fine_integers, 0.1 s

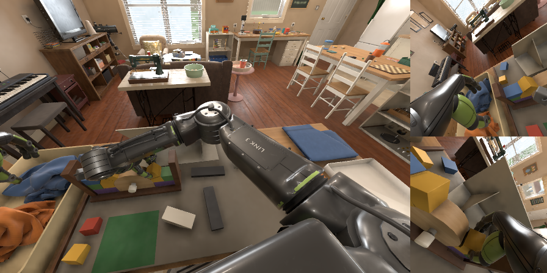R 448 75 915, -8 -33 -94, 98 -21 -1, 40, tips 15 13 124, 24 68 126, 6 68 126, -10 43 56, -22 42 51. L 438 345 1084, 3 8 -100, -100 -2 -3, 61, tips 15 -9 124, 24 -85 125, 6 -85 125, -10 -40 66, -21 -39 60. Base. Head -20 45. Camera 99 -24 1385, 66 -24 -71, -34 -94 0
44836,7495,91503,22563,18255,-4098,3981,1503,1307,12429,2351,6774,12580,641,6803,12559,-1013,4329,5579,-2193,4170,5095,43782,34521,108427,-21883,21423,576,6132,1523,-872,12440,2353,-8484,12540,608,-8525,12512,-967,-4000,6598,-2137,-3893,5957,0,0,0,-3486,7852

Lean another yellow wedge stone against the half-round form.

45042,7557,90852,22523,18197,-4047,2508,1605,3280,12136,2281,5704,12324,558,5980,12216,-1043,4272,5582,-2151,4171,5089,43763,34514,108451,-21888,21423,582,6131,1532,-852,12440,2351,-8500,12540,606,-8481,12527,-970,-4008,6622,-2121,-3894,5979,4,0,0,-3477,7853
